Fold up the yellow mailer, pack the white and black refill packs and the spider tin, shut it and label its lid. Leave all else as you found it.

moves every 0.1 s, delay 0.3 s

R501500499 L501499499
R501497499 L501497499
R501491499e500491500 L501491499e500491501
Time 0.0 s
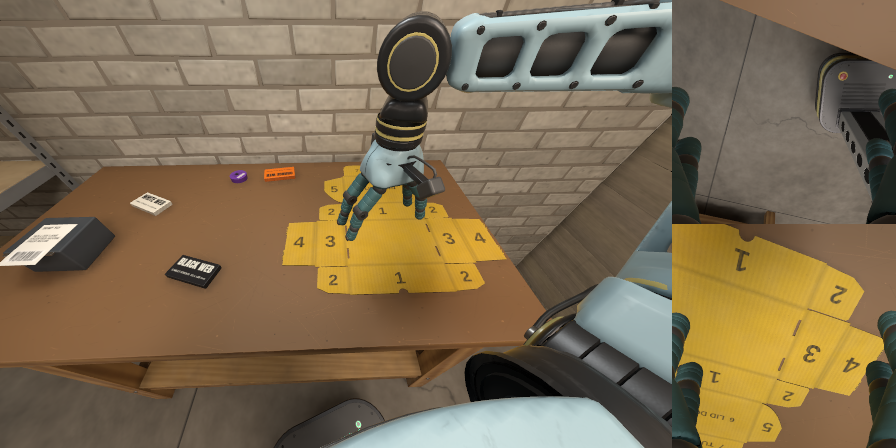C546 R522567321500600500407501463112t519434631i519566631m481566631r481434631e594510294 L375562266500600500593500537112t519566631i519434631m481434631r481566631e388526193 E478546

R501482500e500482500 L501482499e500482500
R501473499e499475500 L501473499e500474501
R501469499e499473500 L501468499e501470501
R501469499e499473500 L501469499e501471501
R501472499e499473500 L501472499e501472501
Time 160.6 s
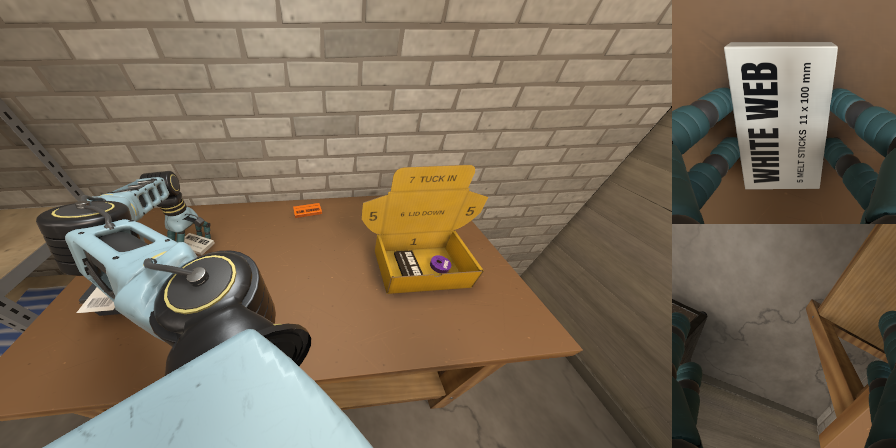C541 R586603238500600500442500582112t519434631i519566631m481566631r481434631e607563166 L385633381500600500465500406053t519533631i519464631m481464631r481534631e412559312 E555541

hold
L500482499
L501466499
L507457497
L517460493500502500500
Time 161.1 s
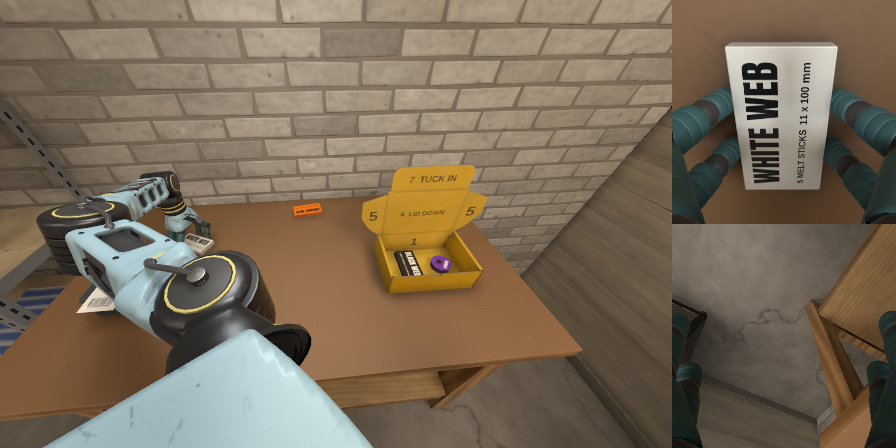C541 R586603238500600500442500582112t519434631i519566631m481566631r481434631e607563166 L385633381500600500465500406052t519533631i519464631m481465631r481533631e412559312 E555541

L534469488500506500500
L550479483500510499500
L562486479500512499500
L568490477500513499500
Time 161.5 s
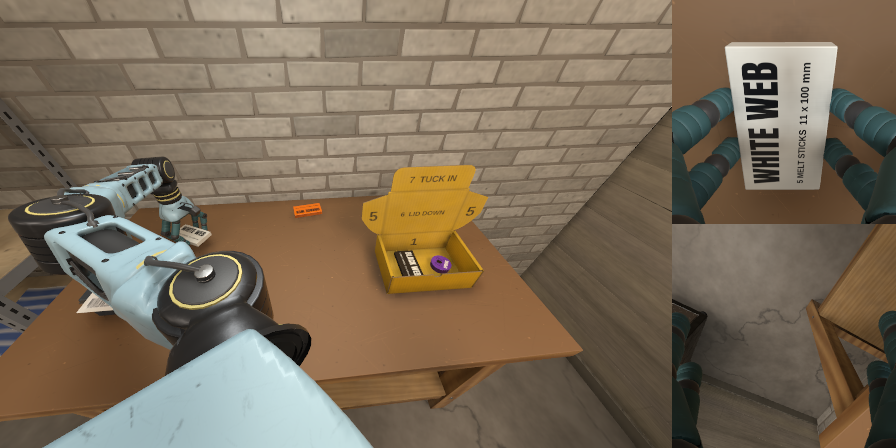C541 R586603238500600500442500582112t519434631i519566631m481566631r481434631e607563166 L388622380500600500464500407052t519533631i519464631m481465631r481533631e410554308 E555541

L570491476500513499500
L570492476499514499500e497494487
L570492476499514499500e498497492
L570492476499513499500e499498497
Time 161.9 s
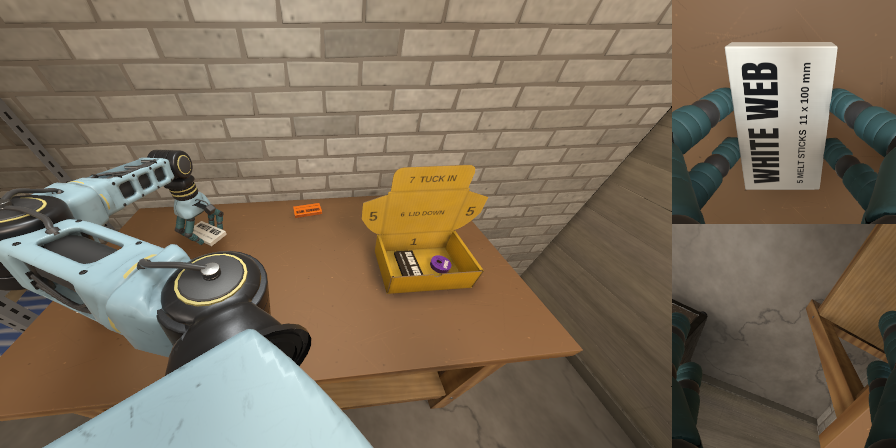C541 R586603238500600500442500582112t519434631i519566631m481566631r481434631e607563166 L406616375499600500453500412052t519533631i519464631m481465631r481533631e407549299 E555541

L571492476500513499500e501500504
L571491476500513499500
L571491476499514499500
L570491476499514499500
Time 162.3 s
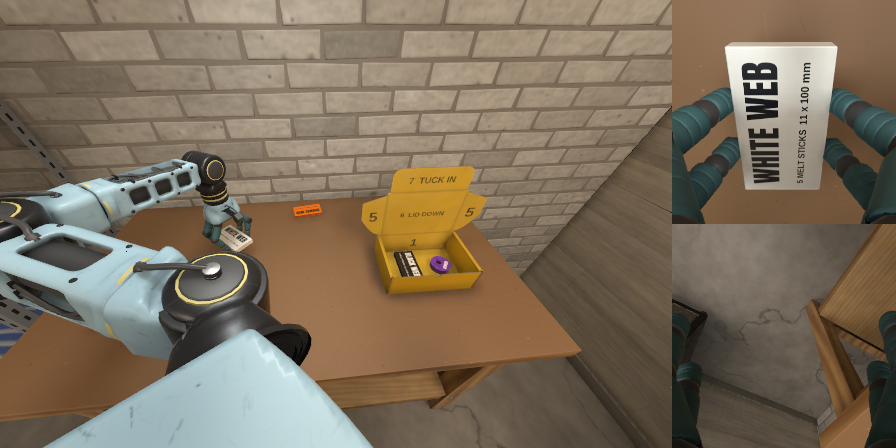C541 R586604238500600500442500582112t519434631i519566631m481566631r481434631e607564166 L430614367499600500439499421052t519533631i519464631m481465631r481533631e406548295 E555541

L570492476499514498500
L570492476500513498500e513504534
L570492476500513499500e517506541
L570492476500513499500e523510547
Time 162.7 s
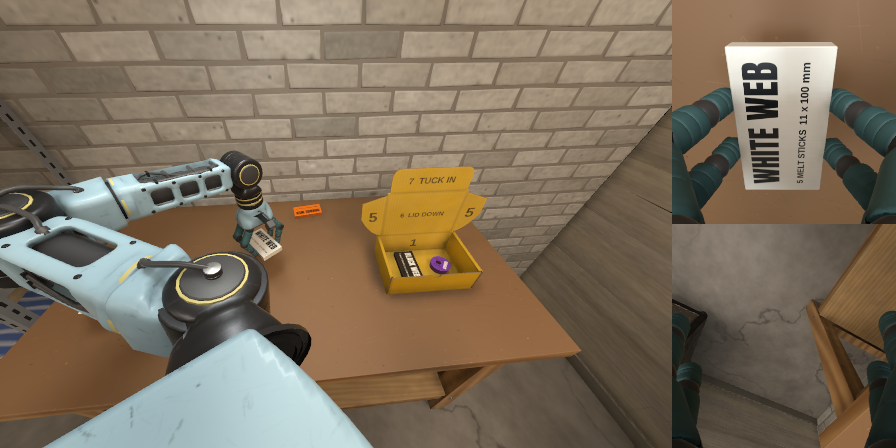C541 R586604238500600500442500582112t519434631i519566631m481566631r481434631e607564166 L454611360499600500428499431052t519533631i519464631m481465631r481533631e407547300 E555541

L570492477500514499500
L570493480500514499500
L570494487499513499500
L571495494499513499500
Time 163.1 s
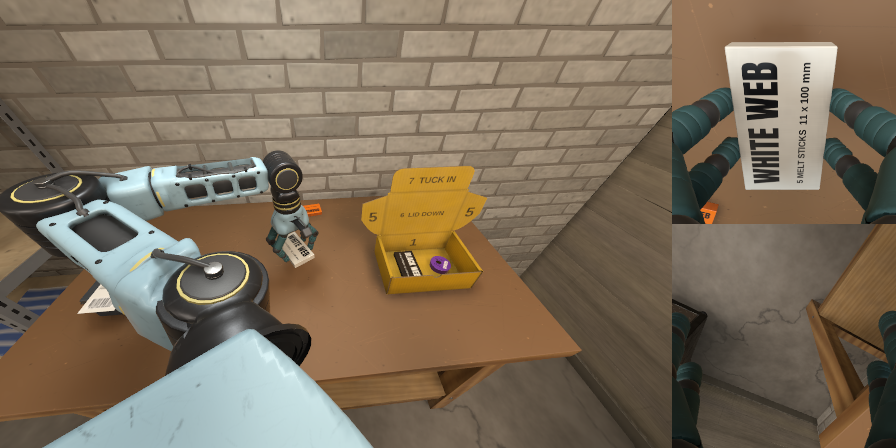C541 R586604238500600500442500582112t519434631i519566631m481566631r481434631e607564166 L478609352499600500418499443052t519533631i519464631m481465631r481533631e413549313 E555541

L572497503500513499500
L572498509500514499500
L572498513500514498500
L572499513500513498500
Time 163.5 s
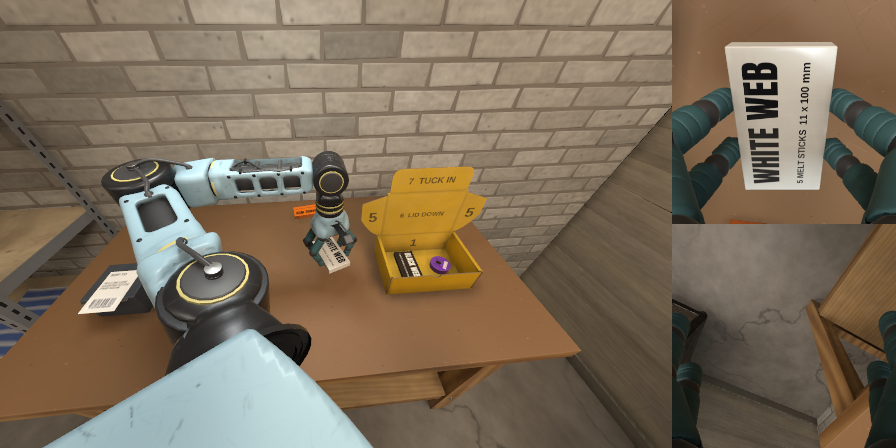C541 R586604238500600500442500582112t519434631i519566631m481566631r481434631e607564166 L502607348499600500410499457052t519533631i519464631m481465631r481533631e427553333 E555541

L572499514501513498500
L572499514501513499500e574505514
L572499515501513499500e574502507
L568498514501513499500
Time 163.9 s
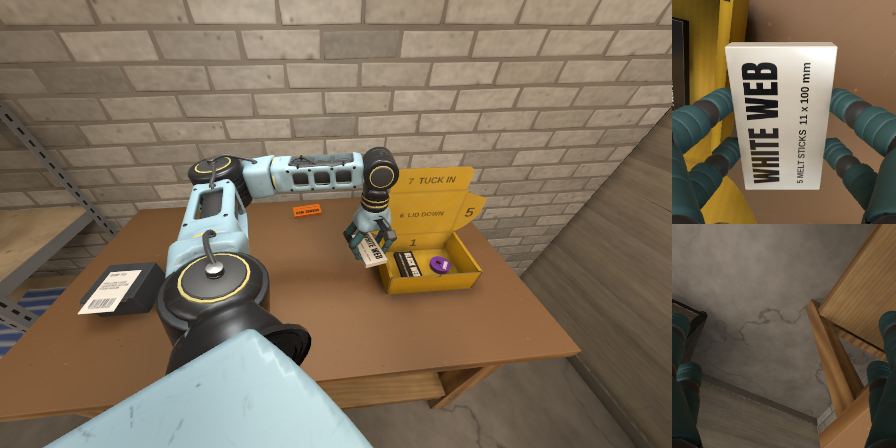C541 R586604238500600500442500582112t519434631i519566631m481566631r481434631e607564165 L526607352499600499404499472052t519533631i519464631m481465631r481533631e450557346 E555541

L548498509
L525499504502505499500
hold
hold
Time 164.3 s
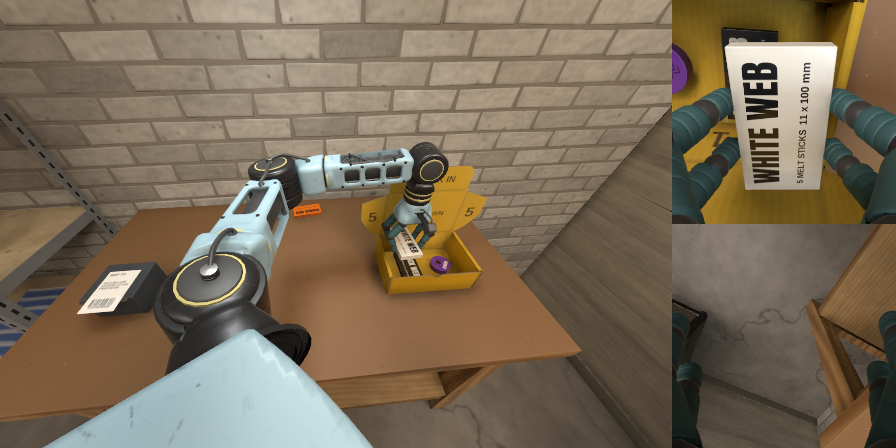C541 R586604237500600500442500582112t519434631i519566631m481566631r481434631e606564165 L550607357499600498401499487052t519533631i519464631m481465631r481533631e475559349 E555541

hold
L500499500500500499500
L500510499
L498528499
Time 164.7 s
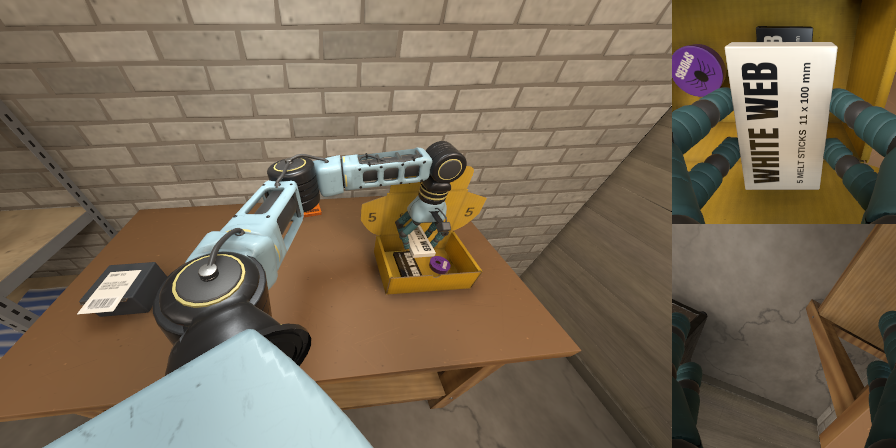C541 R586604237500600500442500582112t519434631i519566631m481566631r481434631e606564165 L557607359499600500400499491052t519533631i519464631m481465631r481533631e481559349 E555541

L497545498
L498553499
L499548499
L499537499
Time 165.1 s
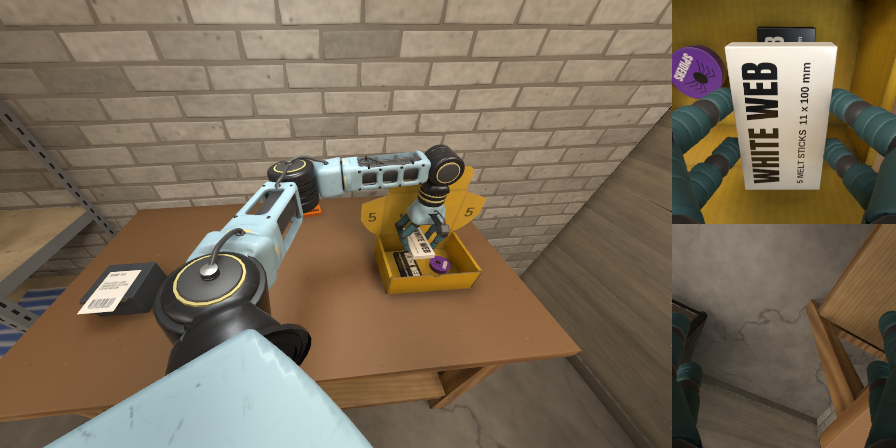C541 R586604237500600500442500582112t519434631i519566631m481566631r481434631e606564166 L557610359500600500400500491052t519533631i519464631m481465631r481533631e481561349 E555541

L499522499
L499510499
L499503499
hold
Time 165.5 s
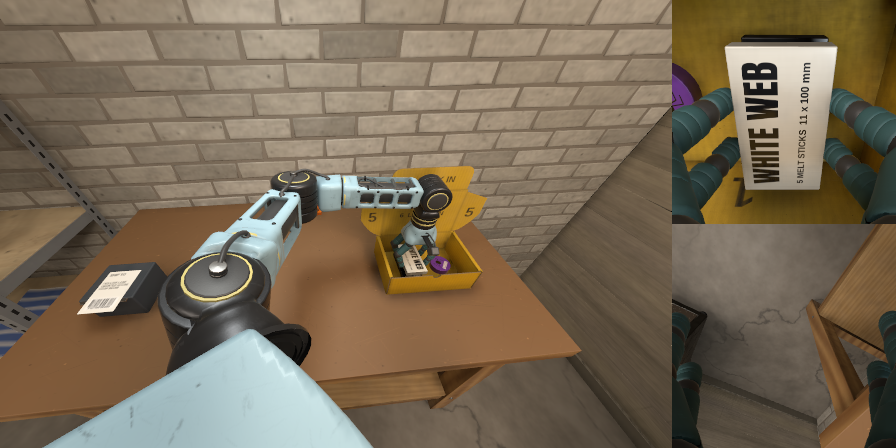C541 R586604237500600500442500582112t519434631i519566631m481566631r481434631e606564165 L556627359500600500400500491052t519533631i519464631m481465631r481533631e481566348 E555541

hold
hold
hold
hold
hold
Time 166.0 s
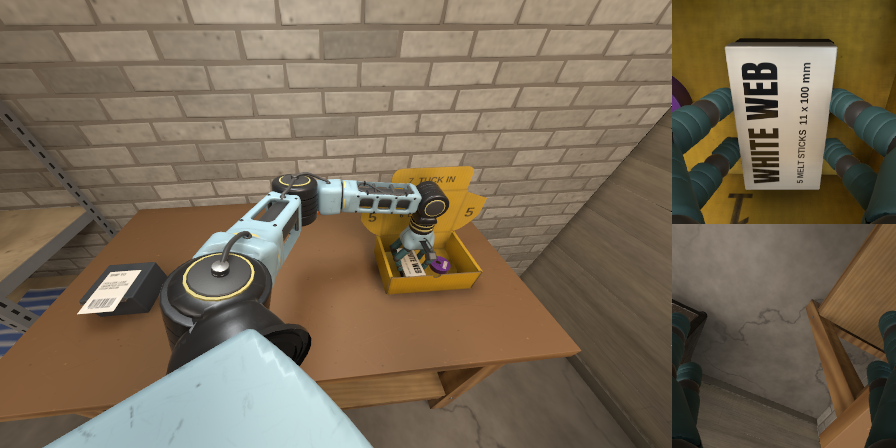C541 R586604237500600500442500582112t519434631i519566631m481566631r481434631e606564165 L556630359500600500400500491054t519534631i519464631m481464631r481534631e481567348 E555541

hold
Lt500496499i500507499m500507499r500494499
Lt500501500i500501500m500501500r500501500
Lt500502500i500498500m500498500r500502500
Lt500504500i500496500m500496500r500504500
Lt500507500i500493500m500493500r500506500
Lr500506500
Li500498500m500498500r500504500
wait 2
Li500501500
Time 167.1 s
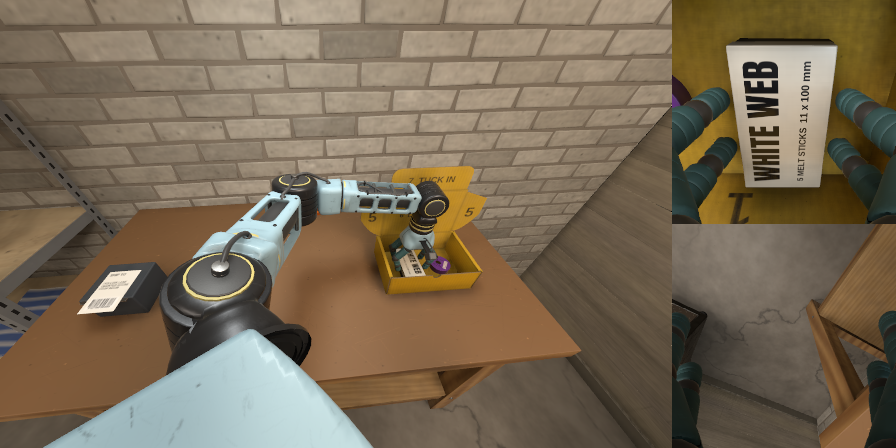C541 R586604237500600500442500582112t519434631i519566631m481566631r481434631e606564165 L556630359500600500400500491066t519540631i519458631m481458631r481540631e481567348 E555541

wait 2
L499474500t500488500i500512500m500512500r500488500
L498450499e499481503
L496436496500503500500t500488500i500512500m500512500r500488500
L493440490500508500500t500499500i500504500m500504500r500497500
L487457481500519500500t500491498i500514497m500514497r500486497
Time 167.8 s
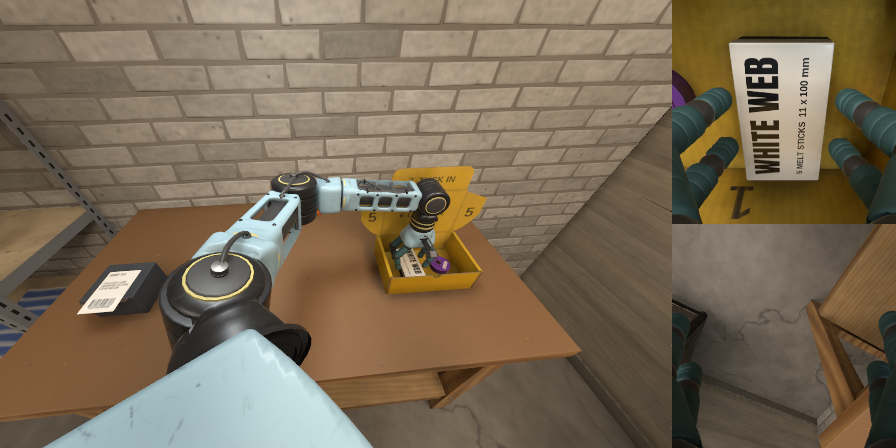C541 R586604237500600500442500582112t519434631i519566631m481566631r481434631e606564165 L556625359500600500400500491056t519536631i519463631m481463631r481536631e480567348 E555541

L481475473500530501500t500495500i500505500m500505500r500495500
L476488467500538501500i500504500m500504500
L473494464500541501500t500492499i500513497m500513497r500488497
L472496462499542501500t500482493i500529488m500529488r500472488
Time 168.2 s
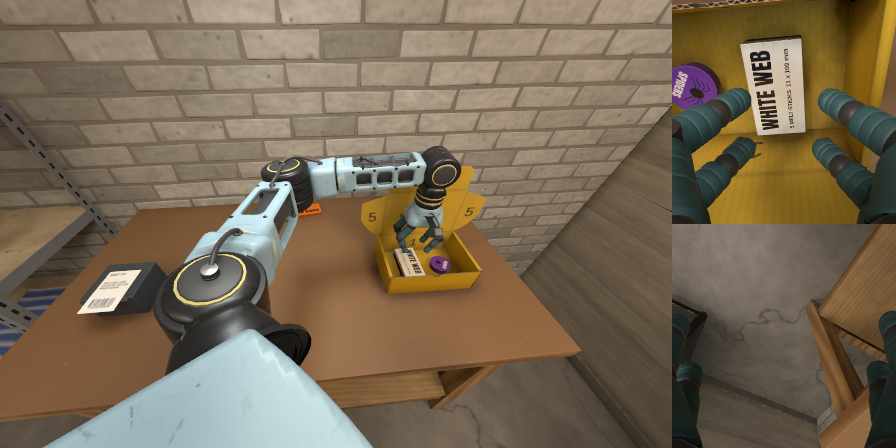C541 R586604237500600500442500582112t519434631i519566631m481566631r481434631e606564166 L554607355501600500400501504035t519526630i519475630m481475630r481525630e478560349 E555541

L472497462499542501500t500502501i500498501m500497501r500502501
L473497462499542501500
L474497464499539500500e483495498
L482498474499528500500t500504501m500492502
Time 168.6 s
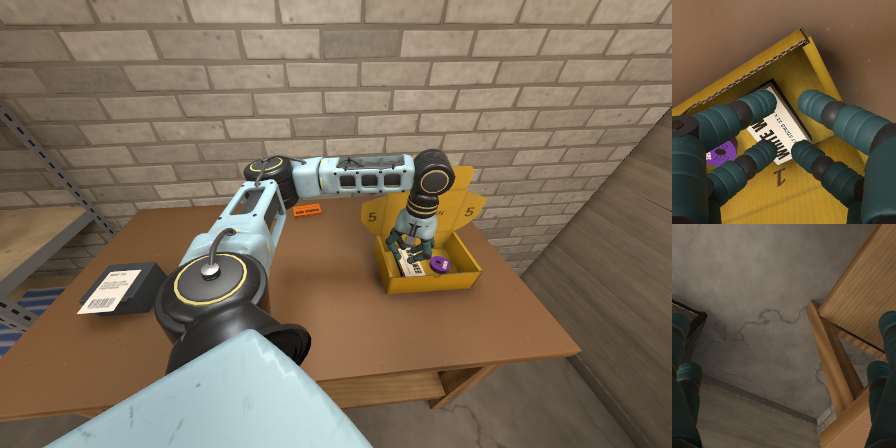C541 R586604237500600500442500582112t519434631i519566631m481566631r481434631e606564166 L545605343500600501413500550004t519513627i519493625m481493626r481508625e470559349 E555541

L490499486
Li500498500
hold
hold
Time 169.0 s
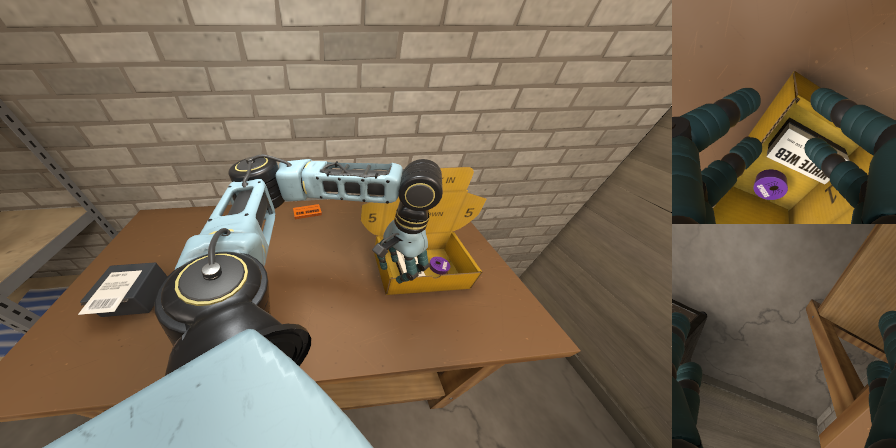C541 R586605238500600500442500582112t519434631i519566631m481566631r481434631e607564166 L538605333501600500440500580030t519524631i519477631m481477631r481523631e464559349 E555541

hold
B501499502
L499499499 B503496509
B505492518
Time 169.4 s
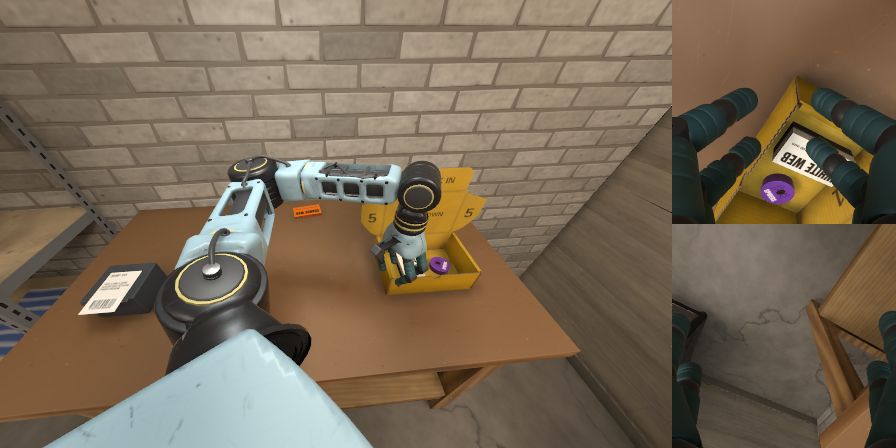C541 R586605238500600500442500582112t519434631i519566631m481566631r481434631e606564165 L537605332500600500442500582032t519524631i519476631m481476631r481523631e463559349 E555541

B508487528
B511483537
B514479545
B516476553
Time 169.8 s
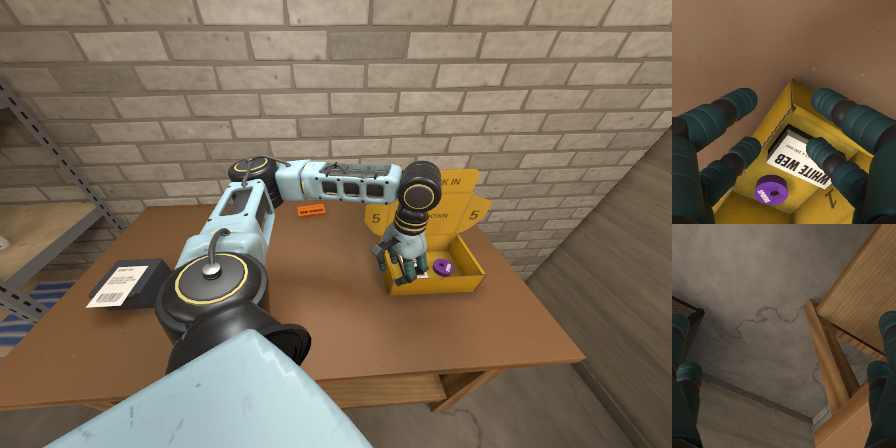C541 R586605238500600500442500582112t519434631i519566631m481566631r481434631e606564164 L538605332500600499442501582032t519524631i519476631m481476631r481523631e464559349 E555541

B519473560
B521470566
B523468572
B524466576
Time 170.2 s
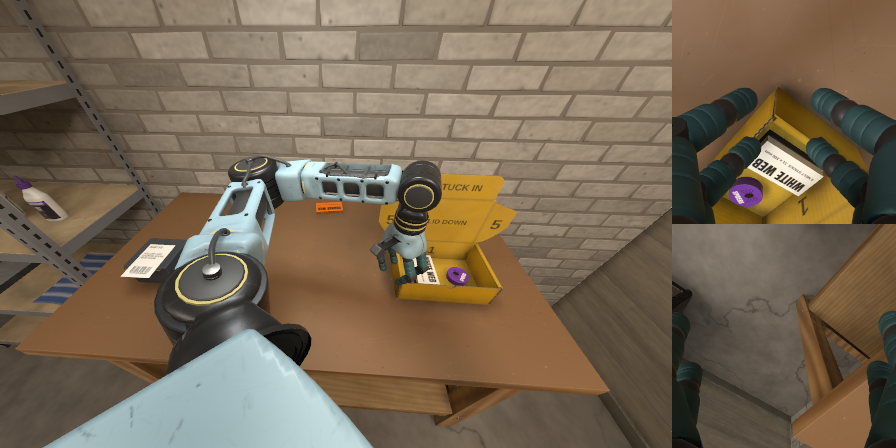C541 R586605238500600500442500582112t519434631i519566631m481566631r481434631e604564164 L538605332500600500442500582032t519524631i519476631m481476631r481523631e465559350 E555541

B525465579
B525464581
B526464582
B526464581
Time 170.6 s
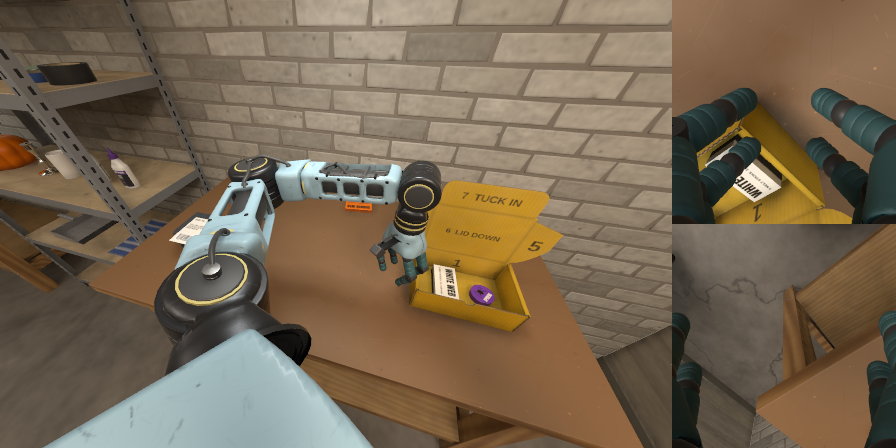C541 R586605238500600500442500582112t519434631i519566631m481566631r481434631e603564163 L538605332500600500442501582032t519524631i519476631m481476631r481523631e465559351 E555541

B526465580
B525466577
B523467574
B521469569
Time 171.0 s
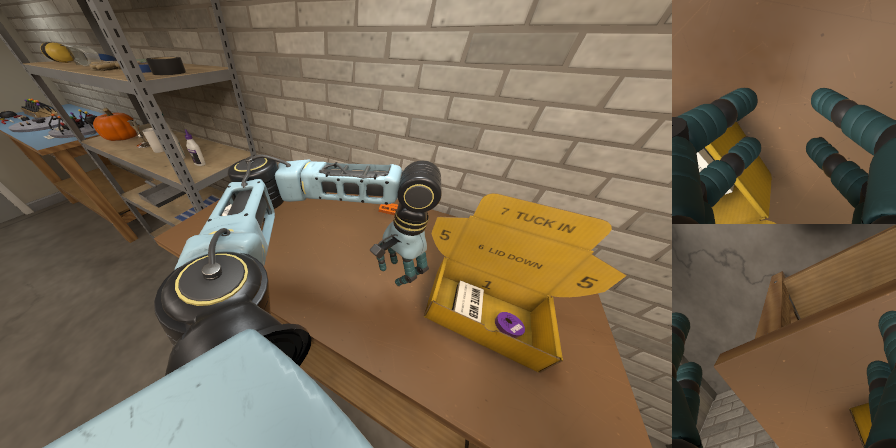C541 R586605238500600500442500582112t519434631i519566631m481566631r481434631e603564163 L537605332500600500442500582032t519524631i519476631m481476631r481523631e465559351 E555541

B520472563
B518475556
B515478549
B512482540
